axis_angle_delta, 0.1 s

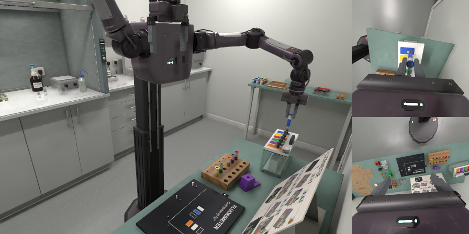R 391 -266 587, 0 0 -100, 0 100 0, 110. L 564 403 243, 0 0 -100, 98 18 0, 20. Base. Camera 904 -712 639, -68 63 -38, 68 74 2

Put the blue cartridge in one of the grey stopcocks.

right position: 0.0 0.0 0.0
left position: 0.0 -0.1 -0.4; rotation: 1.00 -0.04 -0.01 0.5; gripper: 1.1
base: 0.0 0.0 0.0
